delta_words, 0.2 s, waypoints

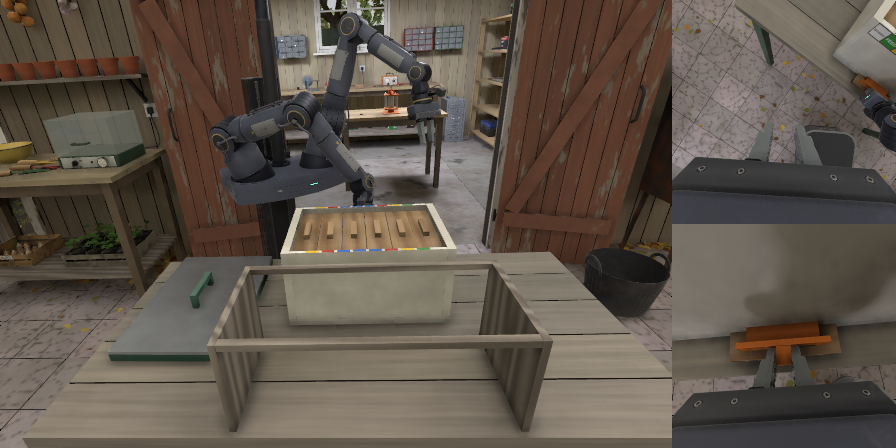R 63 600 1058, -2 84 -55, -100 0 4, 19. L 309 299 1298, 12 97 -23, -88 0 -47, 28. Base. Camera 639, -2 43 90, 100 5 0

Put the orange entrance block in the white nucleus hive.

R left 1 down 1 near 20 tipnear 1 close 18 L left 1 near 1 tipaway 0 B500500500
